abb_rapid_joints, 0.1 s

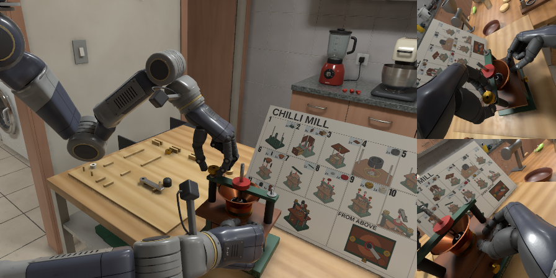R joints 66 -19 -62 99 38 -32 16, 512 -34 990, 44 80 -41, 88 -47 1, 4, tips 16 33 125, 15 61 125, 6 44 75, -10 40 66, -21 39 60. L joints 24 36 -45 106 32 -92 1, 482 73 1067, 0 -1 -100, -81 58 0, 23, tips 14 -27 124, 24 -65 125, 6 -64 125, -10 -43 55, -22 -42 51. Torso joints 702. Base. Camera 270 -473 1392, 31 86 -40, 94 -33 3
T_ROB_R: MoveAbsJ [65.8,-18.9,-62.0,98.7,37.6,-32.0,15.7], vmax, fine, tool0;
T_ROB_R: g_MoveTo 4.0;
T_ROB_R: Set_thumb [16.4,33.3,124.7];
T_ROB_R: Set_index [15.4,61.1,125.5];
T_ROB_R: Set_middle [6.1,43.6,74.8];
T_ROB_R: Set_ring [-9.7,40.3,65.9];
T_ROB_R: Set_little [-21.4,39.3,59.5];
T_ROB_L: MoveAbsJ [24.3,36.3,-44.7,106.1,32.4,-92.0,0.7], vmax, fine, tool0;
T_ROB_L: g_MoveTo 22.6;
T_ROB_L: Set_thumb [13.9,-26.8,124.2];
T_ROB_L: Set_index [23.8,-64.6,124.8];
T_ROB_L: Set_middle [5.5,-64.3,124.9];
T_ROB_L: Set_ring [-10.5,-42.8,55.5];
T_ROB_L: Set_little [-22.1,-41.9,50.7];
Set_torso [702.1];
Set_base [0.0,0.0,0.0];

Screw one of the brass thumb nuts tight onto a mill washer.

T_ROB_R: MoveAbsJ [66.5,-18.7,-62.6,97.4,36.6,-32.1,16.0], vmax, fine, tool0;
T_ROB_R: g_MoveTo 7.3;
T_ROB_R: Set_thumb [5.4,31.4,123.8];
T_ROB_R: Set_index [12.5,64.8,126.3];
T_ROB_R: Set_middle [6.0,43.4,74.5];
T_ROB_R: Set_ring [-9.8,40.6,66.4];
T_ROB_R: Set_little [-21.0,39.3,60.0];
T_ROB_L: MoveAbsJ [16.8,35.3,-45.6,108.6,12.4,-98.3,27.2], vmax, fine, tool0;
T_ROB_L: g_MoveTo 21.5;
T_ROB_L: Set_thumb [13.8,-26.4,123.4];
T_ROB_L: Set_index [23.7,-64.2,124.8];
T_ROB_L: Set_middle [5.5,-62.3,124.0];
T_ROB_L: Set_ring [-10.7,-43.0,55.1];
T_ROB_L: Set_little [-21.7,-41.9,50.7];
